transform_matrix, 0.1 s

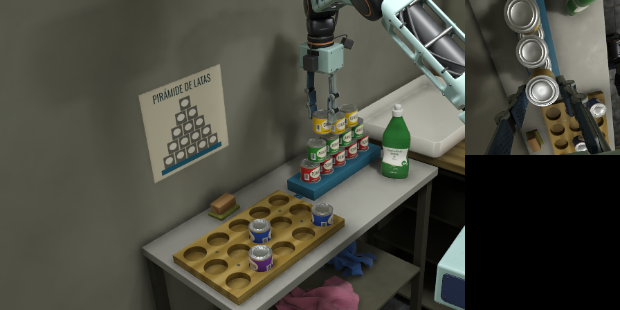R 561 -261 203, 0 0 -100, -99 12 0, 49. Camera -126 871 795, 59 -66 -47, -78 -62 -9
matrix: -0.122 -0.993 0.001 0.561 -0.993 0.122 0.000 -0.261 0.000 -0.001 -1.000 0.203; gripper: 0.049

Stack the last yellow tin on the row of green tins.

matrix: -0.096 -0.995 0.010 0.562 -0.995 0.096 -0.001 -0.262 0.000 -0.010 -1.000 0.196; gripper: 0.041
